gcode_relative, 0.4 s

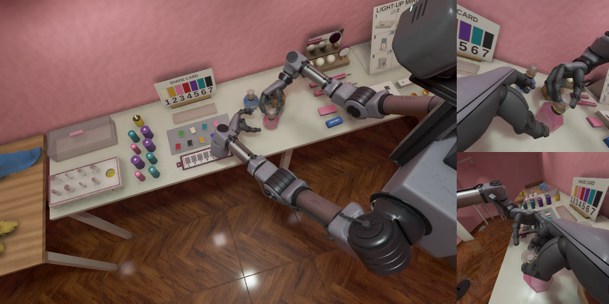R 573 -100 98, -52 58 -63, 74 67 0, 28, tips 18 24 124, 22 66 125, 5 67 124, -12 43 56, -28 40 51. L 607 -28 80, -41 -79 -47, -89 46 0, 81, tips 15 1 124, 25 -95 126, 5 -94 125, -11 -40 66, -27 -38 59. Base. Camera 164 462 1148, 36 -26 -90, -72 -69 -9

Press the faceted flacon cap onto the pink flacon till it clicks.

T1 G91 G1 X0.5 Y-0.6 Z3.7 A0.0 B0.0 C0.0 S13.2
T1 M100 (thumb) -0.4 1.0 -0.4
T1 M100 (middle) 0.0 -1.0 -0.4
T2 G91 G1 X0.0 Y0.0 Z0.0 A0.0 B0.0 C0.0 S80.4
